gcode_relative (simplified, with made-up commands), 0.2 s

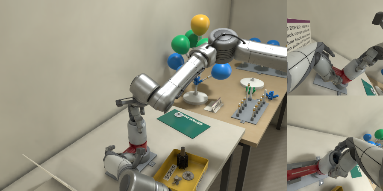R 693 61 173, -2 -1 -100, 77 -64 -1, 67, tips 12 9 134, 26 92 135, 7 92 136, -11 47 60. L 646 187 152, 32 -88 -34, -94 -34 0, 55, tips 11 -2 134, 16 -100 135, 6 -47 80, -11 -44 71. Base. Camera 157 702 735, 54 -70 -46, -80 -59 -4

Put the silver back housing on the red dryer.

T1 G91 G1 X0.3 Y0.1 Z-0.2 A-0.2 B-0.2 C-18.8 S52.0
T2 G91 G1 X0.0 Y0.0 Z0.0 A0.0 B0.0 C0.0 S55.1
